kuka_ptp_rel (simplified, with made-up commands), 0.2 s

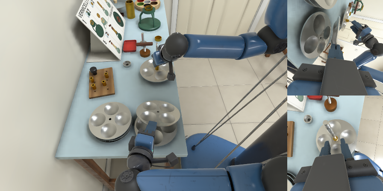R joints -5 -16 116 -35 -89 72, 379 -318 919, 21 -56 -80, -94 -35 0, 33. L joints -3 8 71 66 -97 -14, 419 -5 910, -24 -90 -37, -10 -35 93, 3. Torso joints 777. Base. Camera 414 275 1442, 5 -61 -79, -100 0 -6

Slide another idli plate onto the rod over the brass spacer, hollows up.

R: PTP_REL {A1 -1.49, A2 -0.12, A3 3.08, A4 0.00, A5 -2.43, A6 -1.73}
L: GRIP(0.2)
